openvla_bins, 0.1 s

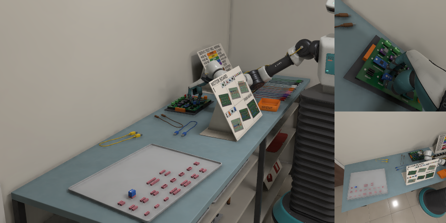R 157 -60 2294, 0 95 31, -88 -15 46, 12, tips 15 33 124, 24 59 126, 7 60 126, -10 43 56, -22 41 51. Base. Camera 722, 0 -95 -31

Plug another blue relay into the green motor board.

128 129 128 128 128 128 0 128 128 128 128 128 128 128 128 128 128 128 128 128 128 128 128 128 128
